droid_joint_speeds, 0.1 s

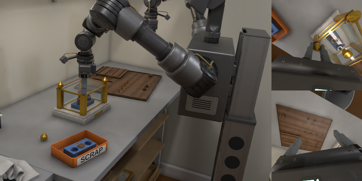R joints 156 41 -119 128 -75 48 143, 366 -286 1083, 0 0 -100, -46 89 0, 110. L joints 128 19 -126 104 -61 30 14, 522 182 944, 0 0 -100, 40 -92 0, 23. Torso joints 604. Base. Camera 40 1338 1423, 21 -91 -35, -96 -25 8

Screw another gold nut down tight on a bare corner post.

[0.00, -0.02, -0.01, -0.04, -0.01, 0.01, -0.03, 0.00, 0.01, -0.02, -0.04, -0.05, 0.02, 0.04, -1.96, 0.83, -0.008, 0.000, 0.000, 0.00]
